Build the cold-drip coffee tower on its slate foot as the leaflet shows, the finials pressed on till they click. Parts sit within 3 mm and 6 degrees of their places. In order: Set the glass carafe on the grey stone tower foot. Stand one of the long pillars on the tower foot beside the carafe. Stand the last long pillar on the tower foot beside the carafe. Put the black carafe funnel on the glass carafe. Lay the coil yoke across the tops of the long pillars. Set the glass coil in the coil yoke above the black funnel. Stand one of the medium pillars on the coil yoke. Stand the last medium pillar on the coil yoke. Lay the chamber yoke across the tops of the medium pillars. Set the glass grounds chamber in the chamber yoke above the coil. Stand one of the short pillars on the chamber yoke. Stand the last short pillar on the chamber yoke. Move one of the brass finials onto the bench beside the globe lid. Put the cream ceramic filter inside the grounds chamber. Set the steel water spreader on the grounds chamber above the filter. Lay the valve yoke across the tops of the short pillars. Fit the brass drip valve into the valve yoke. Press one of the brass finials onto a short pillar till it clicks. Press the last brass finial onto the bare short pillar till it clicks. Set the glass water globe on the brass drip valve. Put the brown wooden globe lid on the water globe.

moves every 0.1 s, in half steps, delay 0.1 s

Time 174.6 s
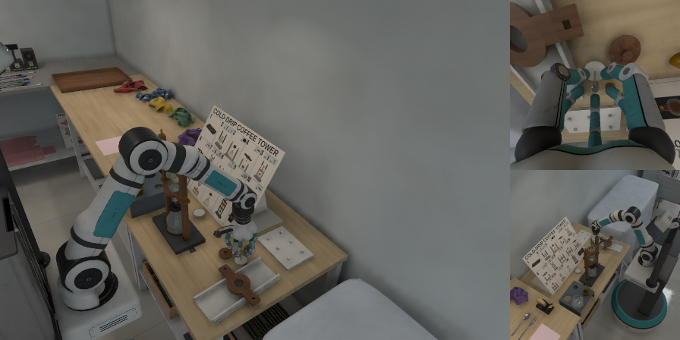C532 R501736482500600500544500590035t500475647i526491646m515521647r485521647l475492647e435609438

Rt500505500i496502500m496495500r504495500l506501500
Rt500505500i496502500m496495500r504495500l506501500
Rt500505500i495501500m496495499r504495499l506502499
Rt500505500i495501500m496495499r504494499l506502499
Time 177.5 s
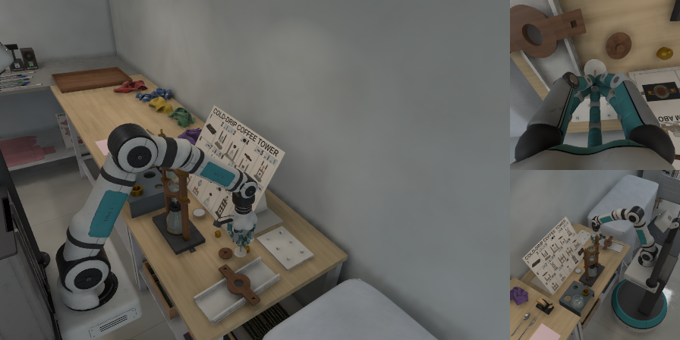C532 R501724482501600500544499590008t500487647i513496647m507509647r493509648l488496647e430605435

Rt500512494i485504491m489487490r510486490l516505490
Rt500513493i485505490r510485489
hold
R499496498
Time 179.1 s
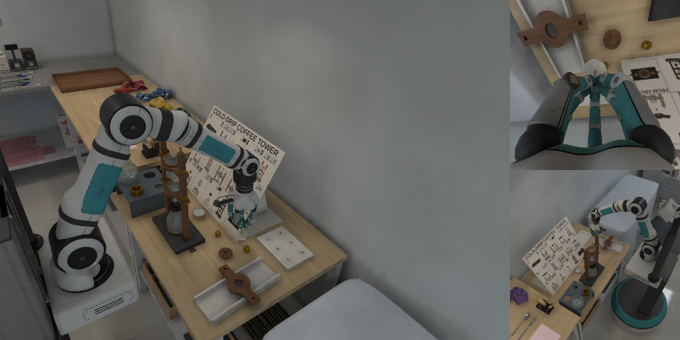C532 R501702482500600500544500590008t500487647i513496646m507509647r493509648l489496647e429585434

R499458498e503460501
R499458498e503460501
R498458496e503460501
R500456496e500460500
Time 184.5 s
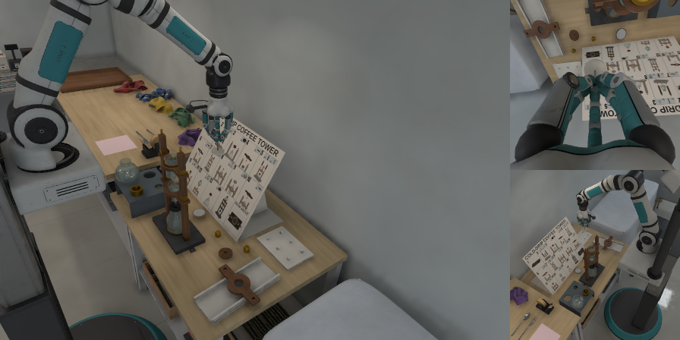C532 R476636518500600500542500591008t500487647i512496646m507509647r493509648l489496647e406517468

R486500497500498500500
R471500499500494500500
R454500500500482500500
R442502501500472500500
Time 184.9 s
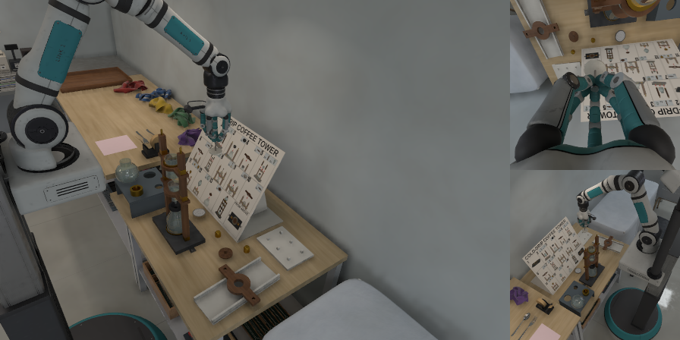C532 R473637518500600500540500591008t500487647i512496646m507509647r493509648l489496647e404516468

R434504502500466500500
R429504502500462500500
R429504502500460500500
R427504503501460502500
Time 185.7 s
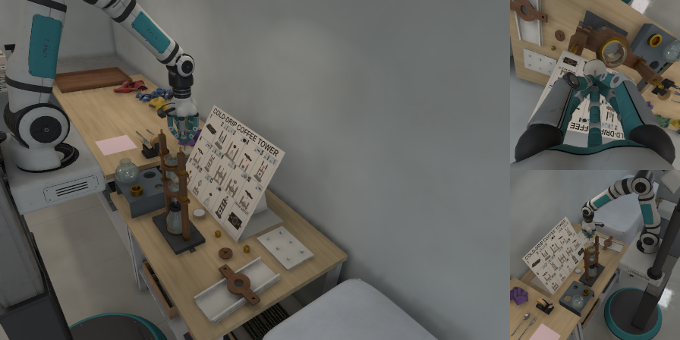C532 R444639519501600500488500599008t500487647i512496646m507509647r493509648l489496647e390510463

R452514499501482502500
R475518498
R493514499
hold
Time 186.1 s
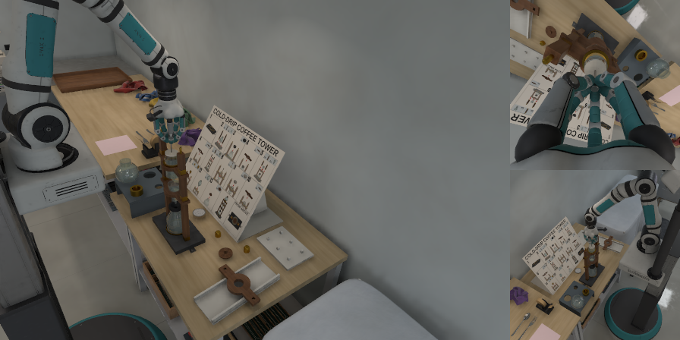C532 R433642520500600500474500597008t500487647i512496646m507509647r493509647l489496647e386509463

hold
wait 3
R500498496
R499498494
hold
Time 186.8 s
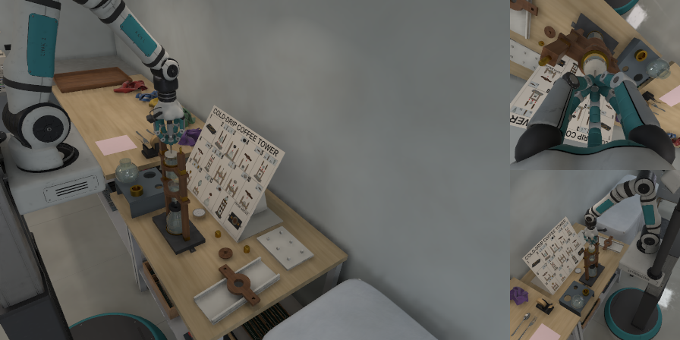C532 R433643520500600500475500597008t500487647i512496646m507509647r493509647l489496647e387510463

R500498496
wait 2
R499504498503500497500
R499510498504500494500
R499516498503500497500
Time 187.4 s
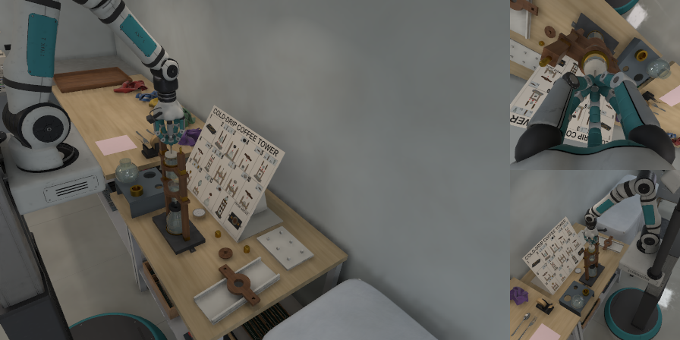C532 R433644520501600501475499597008t500487647i512496646m507509647r493509647l489496647e387510463

R499520498
R501528497
R501536497
R500544496
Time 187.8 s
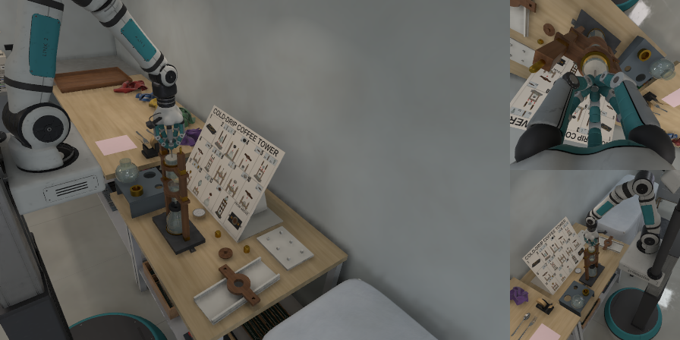C532 R433648520502600502475499597008t500487647i512496646m507509647r493509647l489496647e388511466

R498546496
R498536496
R498524496
R500510496t500512494i486504492m488487490
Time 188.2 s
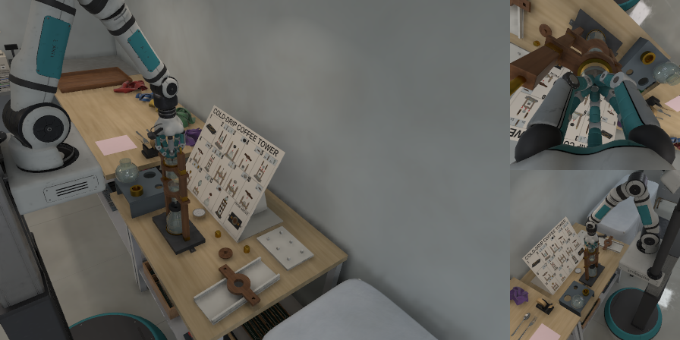C532 R433658520502600502475499597008t500487647i512496646m507509647r493509647l489496647e393513472

hold
hold
hold
Rt500506497i493502496m494493495r505492495l509503495
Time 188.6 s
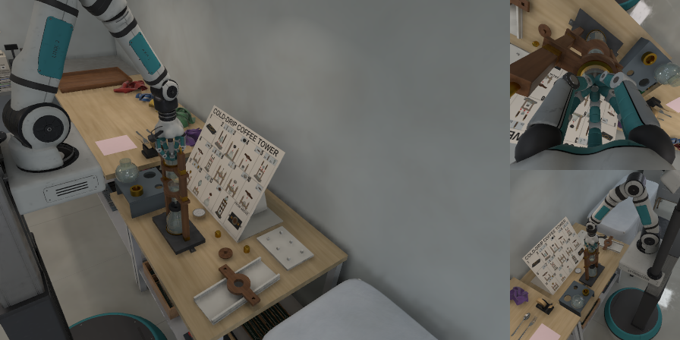C532 R433659520502600502475498597008t500487647i513496646m507509647r493509647l489496647e394514472

Rt500500499i500500499m500499500r500499500l501500500
Rt500499500i501500500m500501500r500501500l499500500
Rm500501500r500501500
Rt500499500i501500500m500501499r500501499l499500499
Rm501501499r499501499
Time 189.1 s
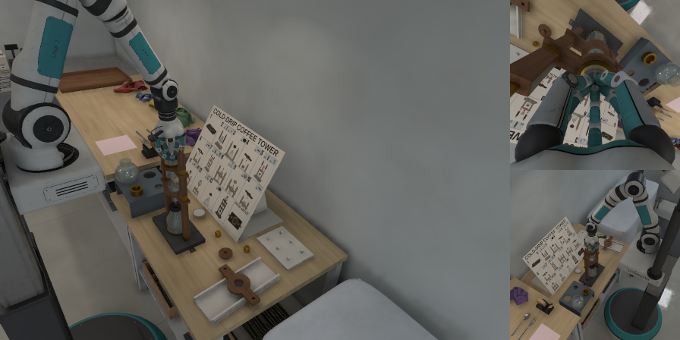C532 R433659520502600502475498597012t500485648i514495647m508511648r493510648l487495648e394514472

Rt500495499i504498499m503504499r497504499l495498499
Rt500496499m503505499r496505499l496499499
Rt500498499i504499500m502503500r497504500l497499500
Rm501502500
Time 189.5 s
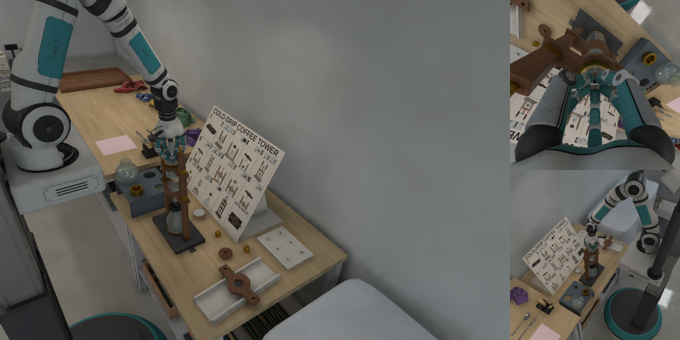C532 R433659520502600502475498597017t500482647i516494646m510513646r491513646l485495646e394514472

R498494496i504499502l498500501
R498486496m501502501
R499478498m500501500
R499476498i499500500l500499500
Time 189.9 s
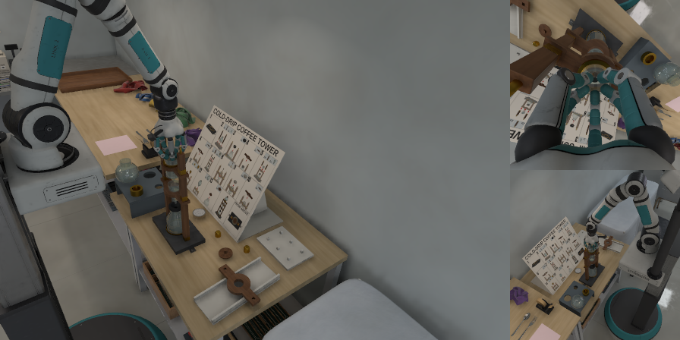C532 R433658520502600502475498597020t500482646i519494647m511515646r489515647l483495647e393513471

R501480497i498501500l501500500
Rt500501500i497501500
hold
hold
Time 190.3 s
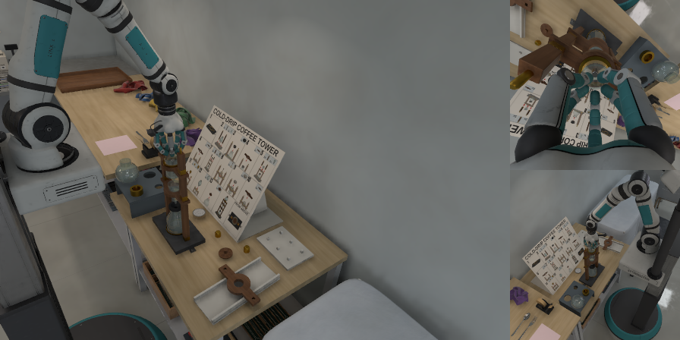C532 R433654520502600502474498597021t500482646i518494647m510515646r489515647l483494647e392512469

R498498496
R498492496t500496500i503499499m502502500r498502500l496499500
R498480496t500493501i507498500m504505501r496505500l493498500
R507462506t500490500i510497500m506508500r494508500l490497500
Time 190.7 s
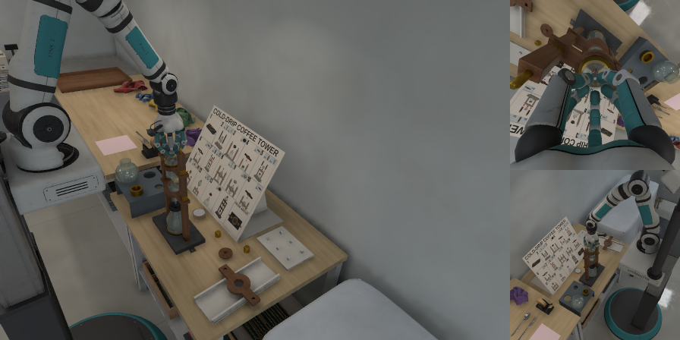C532 R433654520502600502474499597021t500482646i517494647m511515646r489515647l483494647e391512469

R519442520500498500500t500489500i511496500m507509500r493509500l489496500
R535452542500494500500t500488500i512496500m507510500r493510500l488496500
R553484564498486501500t500488500i512496500m508510500r493510500l488496500
R565516577498482501500t500490500i510497500m507509500r494509500l489497500
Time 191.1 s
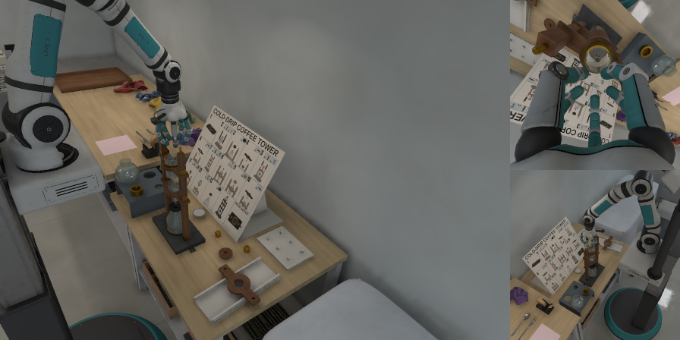C532 R437645525503600502473498596045t500469647i529491647m517524646r482524647l472491646e390511467

R569534580499480503500l493498500
R560552570499480503500
R551570559500480500500
R536586543500482500500
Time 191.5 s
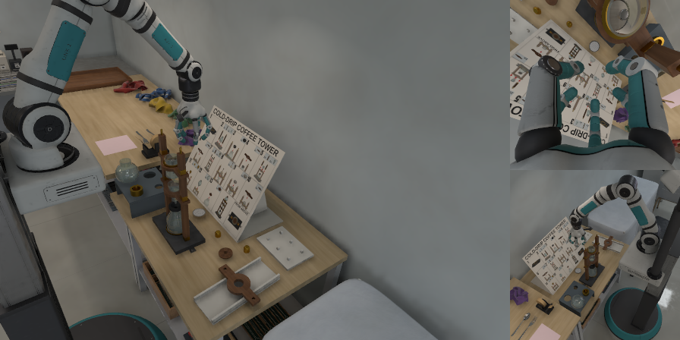C532 R451651542500600500459500591065t500459647i538488647m524533646r476533647l462488647e402521482

R522598527500486500500
R512606512502490499500
R503608503
R498608496
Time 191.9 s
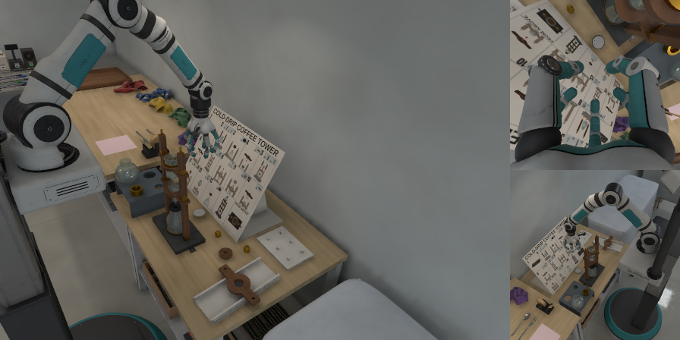C532 R456672550499600500449500586066t500459647i538487647m524533646r476533647l461487647e412535495

R498608496
R498608496
R500608496
R498608496
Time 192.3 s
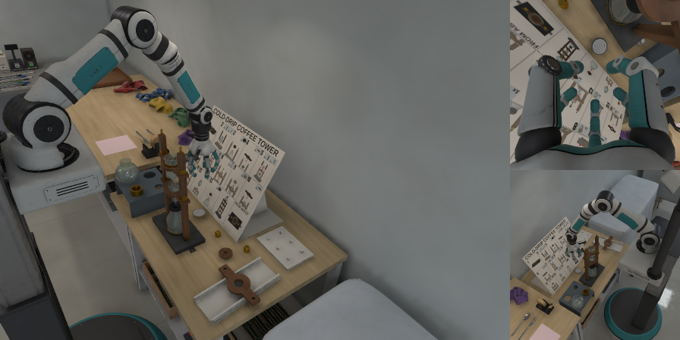C532 R456696550500600500449500586066t500459647i538487647m524533646r476533647l461487647e419550503

R498608496
R498604494
R495598493
R489588489
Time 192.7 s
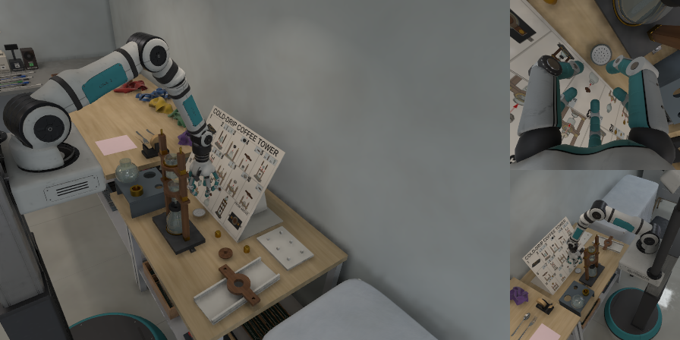C532 R456720549500600500449500586066t500459647i538487647m524533646r476533647l461487647e424568510

R480580484
R480564484
R484544487
R490524491
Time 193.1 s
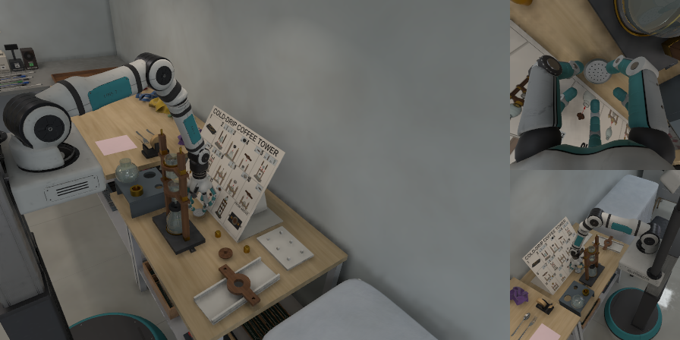C532 R453737547500600500449500586066t500459647i538487647m524533646r476533647l461487647e426582513

hold
hold
hold
hold
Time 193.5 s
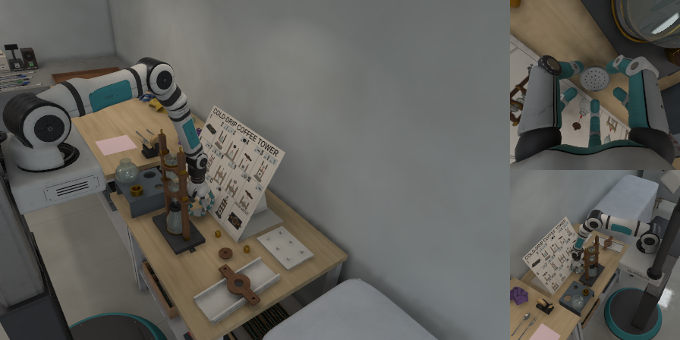C532 R452741546500600500449500586066t500459647i538487647m524533646r476533647l461487647e426585513

hold
R499504498
R499512498
R499522498
R498528496
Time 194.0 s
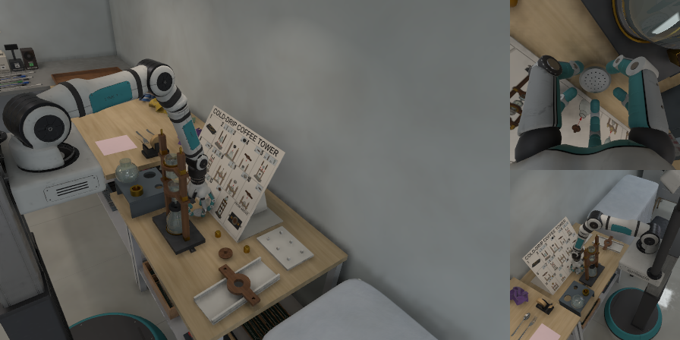C532 R452742547500600500449500586066t500459647i538487647m524533646r476533647l461487647e426586513

R498524496
R499516498
hold
R501500497500500500500
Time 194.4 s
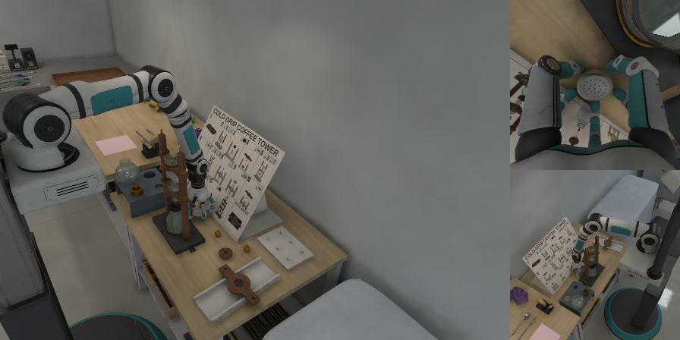C532 R452747546500600500449500586066t500459647i538488646m524533646r476533647l462487646e426591513

Ri501500500
hold
R499498498t500502500i499500500m499499500r501498500l501500500
Rt500505500i496501500m497496500r503496500l504501500
Rt500505500r503496500
Rt500505500i496501500m497496500r503496500l504501500
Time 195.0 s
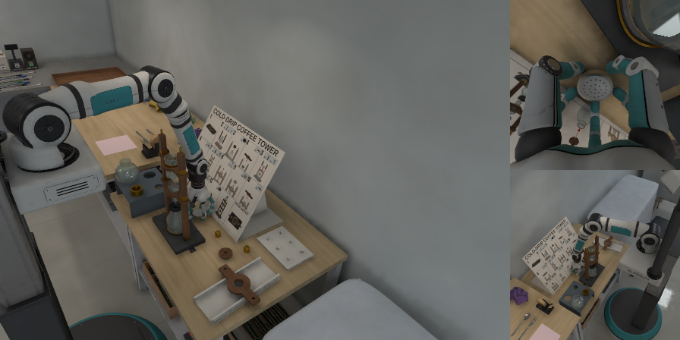C532 R452747546500600500449500586063t500461647i537488646m524532646r477532647l463488646e426591513

Rt500505500i496501500m497496500r503496500l504502500
Rt500505500i496501500r503495500l504502500
Rt500500499i499501500m500501500r500499500l499500500
Rt500505498i494502498m496494498r505493497l506502498
Rt500511496i487504495m491488495r509487494l513504495
Rt500515494i482506492m488484492r512483491l519506492
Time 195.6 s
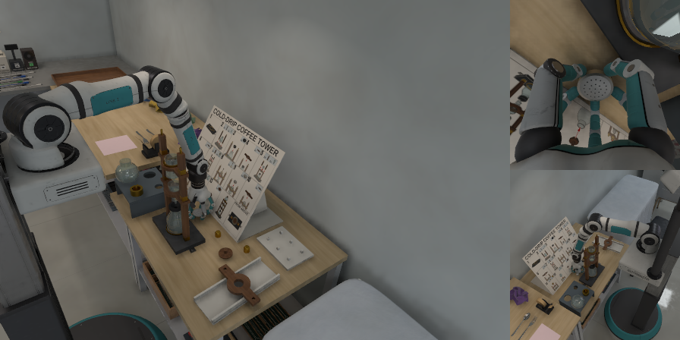C532 R452747546500600500449500586055t500465647i534489647m521529647r479529647l466489647e426591513

hold
hold
R499496498t500513495l517506493
R499486498
R502470499
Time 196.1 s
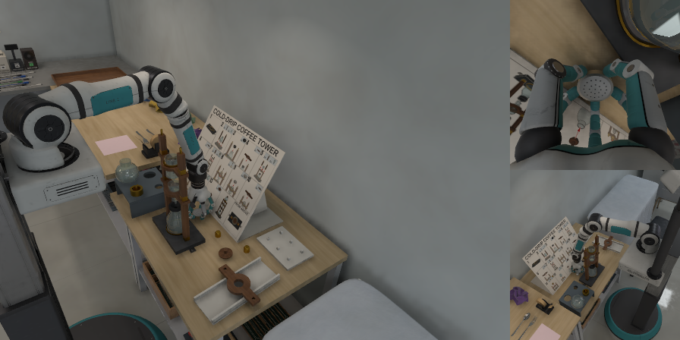C532 R452747546500600500449500586052t500467646i532490646m520528646r480528647l468489646e426591513

R508446503
R514426507
R521408513
R521398513
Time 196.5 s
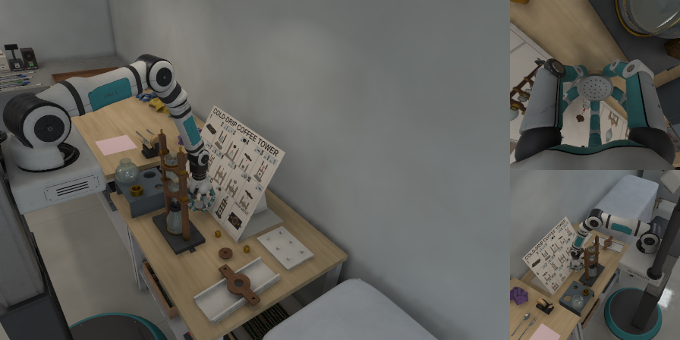C532 R454735548500600500449500586052t500467646i532490646m520528646r480528647l468489646e426582513

R514392507
R504390500
R499390498
R499390498
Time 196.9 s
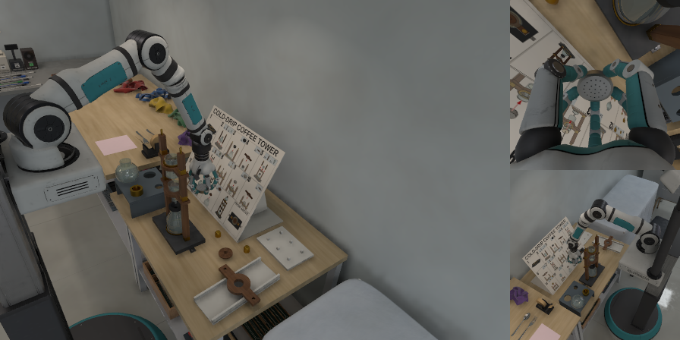C532 R456712550500600500449500586052t500467646i532490646m520528646r480528647l468489646e424564509

R499390498
R499390498
R499390498
R501390497
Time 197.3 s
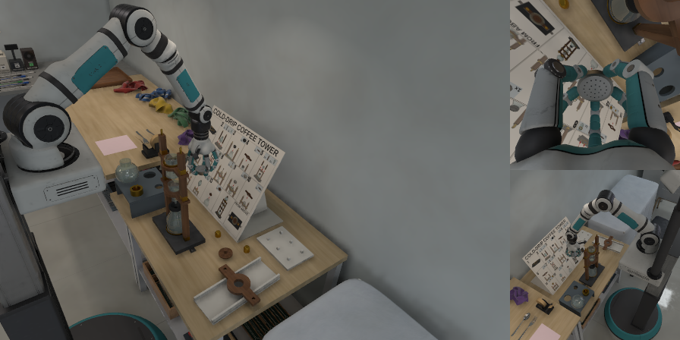C532 R456689550500600500449500586052t500467646i532490646m520528646r480528647l468489646e418547502

R501390497
R498390496
R495390493498496501500
R493392488498490501500
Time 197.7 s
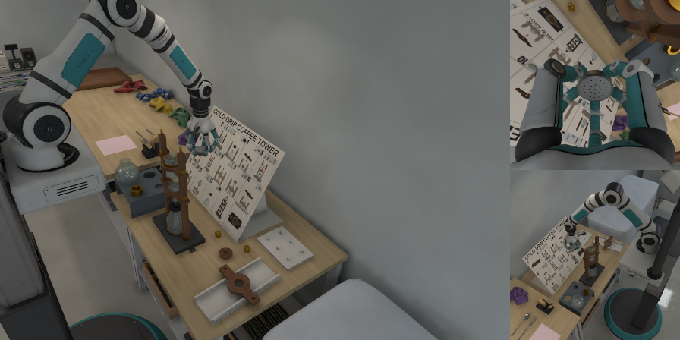C532 R456665549500600500449500586052t500467646i532490646m520528646r480528647l468489646e411533493

R482398473500480500500
R465410454500474500500
R451432436500470500500
R441454423500470500500
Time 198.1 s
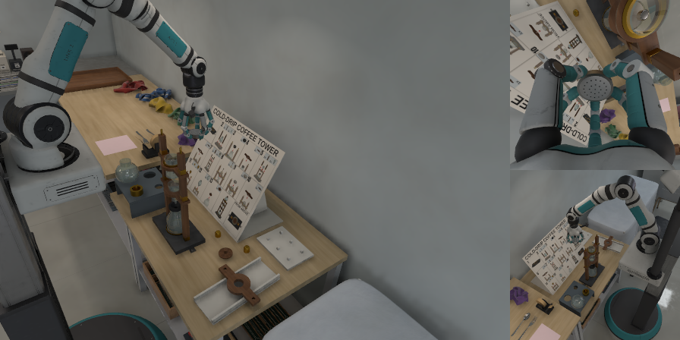C532 R451645543501600500436500577052t500467646i532490646m520528646r480528647l468489646e402521482

R437472418498470501500
R437486418499472503500
R446506429499480503500
R459526446500490500500
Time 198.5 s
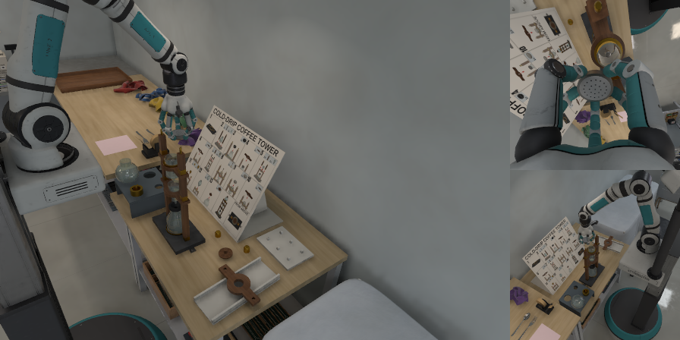C532 R438640526500600500421500562052t500467646i532490646m520528646r480528647l468489646e390511467

R475546467500496500500
R488558483498498501500i484504494r511483492l517507493
R497550493
R498534496
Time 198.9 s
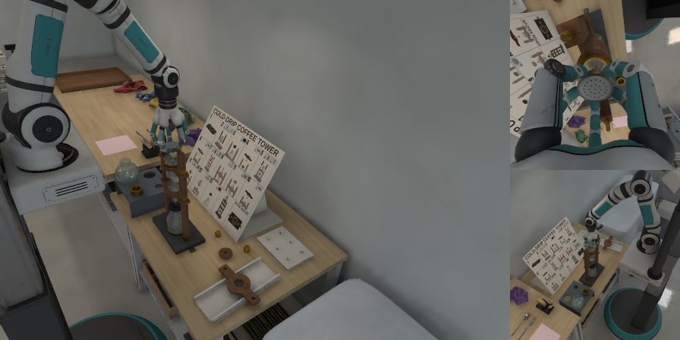C532 R433651520500600500419500559052t500467646i532489646m520528646r480528647l468489646e390511467

R498516496
hold
hold
hold
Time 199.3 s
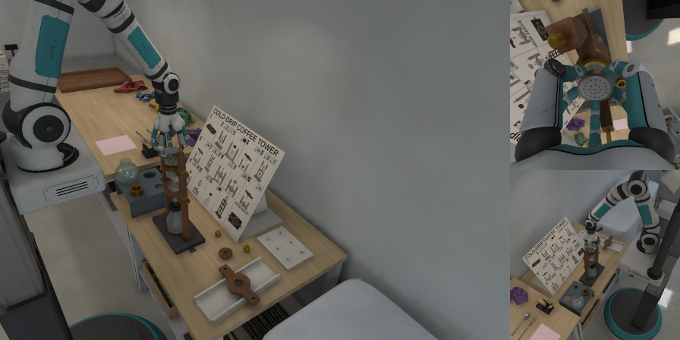C532 R433654520500600499419500559052t500467646i532489646m520528646r480528647l468489646e392513470

R502504499502500499500
R502510499
R501514497
R500514496
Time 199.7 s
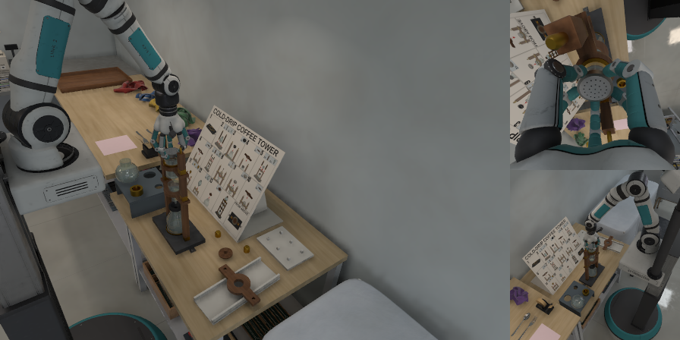C532 R434656520500600500419500559052t500467646i532489646m520528646r480528647l468489646e393513471

R500514496
R498510496
R499504498502500499500
hold
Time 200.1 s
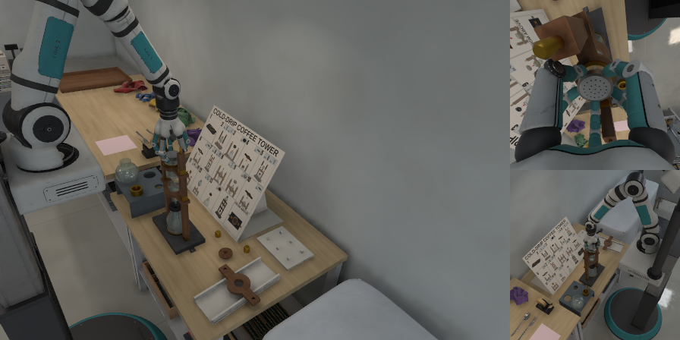C532 R434659520500600500419500559052t500467646i532489646m520528646r480528647l468489646e395514473

hold
R500500496t500510497i488504496m492489495r508487495l513505495
R501502497t500503499i496501499m497496499r503495499l505502499
R499500498t500499500i501500500m500501500r500501500l499500500
R498498496
Rt500499500m500501500r500501500
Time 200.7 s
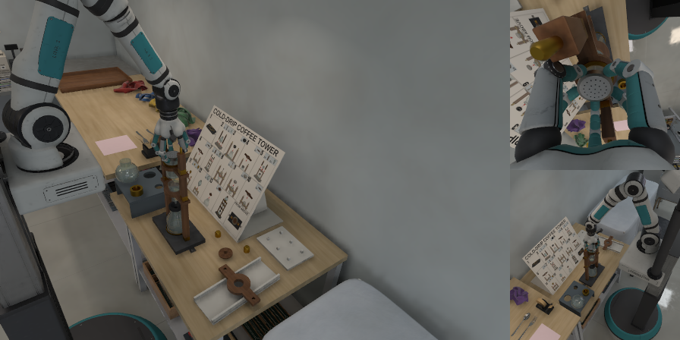C532 R434659520500600501419500559054t500465647i533489646m521528646r480529647l467489647e395514473

Ri501500500r499500500l499500500
Rt500497500i503499500m502502500r498502500l497499500
Rt500495500i506498500m503504500r496504500l495498500
R501488497i505498500m503504500r497504499
R499474498i503499500r498502499l497499500
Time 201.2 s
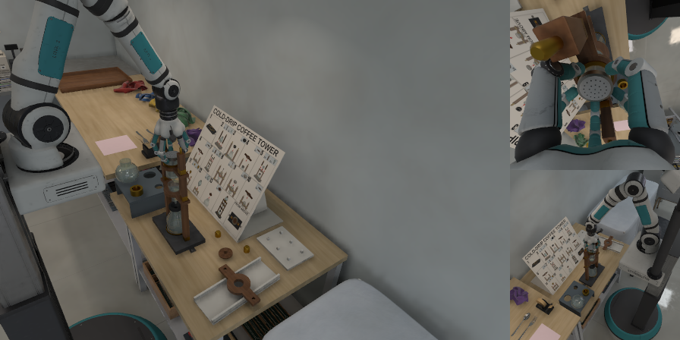C532 R434659520500600501419500559062t500461647i537488646m523532647r477532647l463488646e395514473

R499456498m501501500l499500500
R498444496
R500450496
R500466496
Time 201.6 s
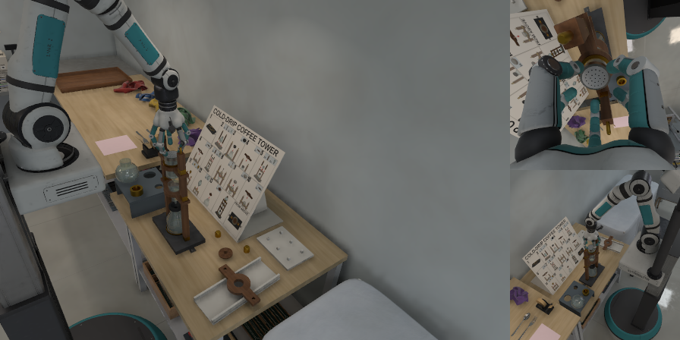C532 R434649520501600501419500559066t500459647i539487646m524533647r476533646l461487647e390511468

R501484497
R499494498
hold
hold
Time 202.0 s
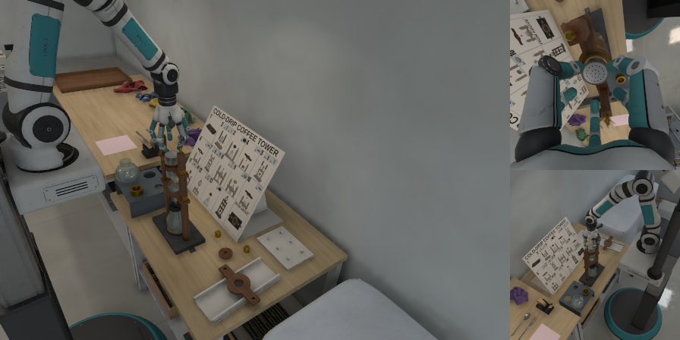C532 R434646520501600501419500559066t500459647i539487646m524533647r476533646l461487647e388510465

R500486496t500498500i501500500m501501500r499501500l498500500
R502470495t500494500i505499500m503504500r497504500l495498500
R508444488t500491500i508498500m505507500r495507500l492497500
R517426478t500489500i510497500m506509500r494509500l490497500
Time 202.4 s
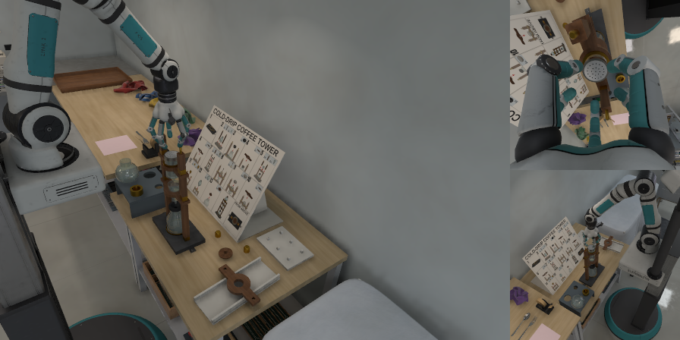C532 R434642520500600501419500559071t500456647i541487646m526535647r474535646l458487647e387510463

R540434455t500489500i511496500m507509500r493510500l489496500
R559458434t500489500i512496500m507510500r493510500l489496500
R569492423t500489500i512496500m507510500r493510500l488496500
R572518419498498501500t500489500i512496500m507510500r493510500l488496500
